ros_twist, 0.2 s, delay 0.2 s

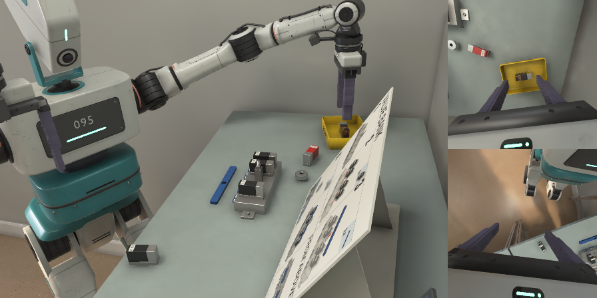R 340 -190 193, 0 0 -100, 0 100 0, 128. L 464 605 91, 0 0 -100, -70 71 0, 76. Base. Camera 1043 -260 532, -70 53 -47, 64 76 -9

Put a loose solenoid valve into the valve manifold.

right_twist: {linear: {x: 0.000, y: 0.000, z: 0.000}, angular: {x: 0.00, y: 0.00, z: 0.00}}
right_gripper: {position: 0.128}
left_twist: {linear: {x: 0.007, y: -0.255, z: 0.018}, angular: {x: 0.01, y: 0.01, z: -0.63}}
left_gripper: {position: 0.080}
cmd_vel: {linear: {x: 0.000, y: 0.000}, angular: {z: 0.00}}
